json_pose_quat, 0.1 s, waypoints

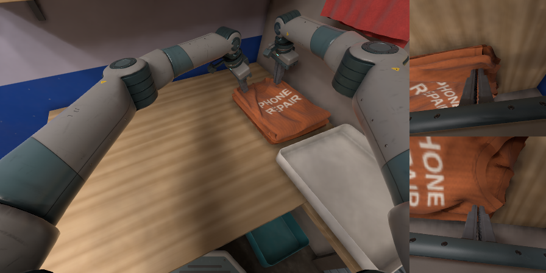R 869 -339 874, 18 -20 -96, 90 42 8, 4. L 801 -176 878, 26 -40 -88, 91 42 7, 5. Base. Head 0 50. Camera 135 -2 1352, 64 0 -77, 0 -100 0
{"right": {"position": [0.869, -0.339, 0.874], "rotation": [0.130, 0.536, 0.833, -0.039], "gripper": 0.004}, "left": {"position": [0.801, -0.176, 0.878], "rotation": [0.223, 0.530, 0.812, -0.101], "gripper": 0.005}, "base": [0.000, 0.000, 0.000], "head": [0.000, 0.873]}

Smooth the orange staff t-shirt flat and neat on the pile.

{"right": {"position": [0.869, -0.340, 0.866], "rotation": [0.129, 0.536, 0.833, -0.038], "gripper": 0.001}, "left": {"position": [0.803, -0.178, 0.868], "rotation": [0.226, 0.530, 0.811, -0.098], "gripper": 0.007}, "head": [-0.007, 0.873]}
